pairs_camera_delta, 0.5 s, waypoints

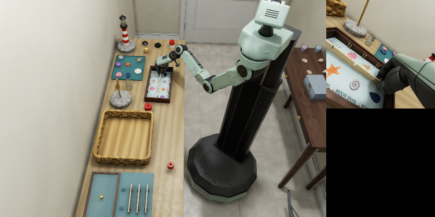R -15 -274 2096, -8 59 80, -99 -14 1, 0, tips 18 48 148, 29 66 150, 7 67 150, -13 52 68. Base. Camera 1522, 0 -62 -79

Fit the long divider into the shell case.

position x=+1 y=+7 z=+9 rotation rx=-1.1 ry=+0.1 rz=+0.0 thumb thumb_x=+4 thumb_y=+25 thumb_z=-10 index index_x=-2 index_y=-14 index_z=-5 middle middle_x=-1 middle_y=-11 middle_z=-5 ring ring_x=+0 ring_y=-1 ring_z=+1 | base forward=+0 left=+0 turn_left=+0.0
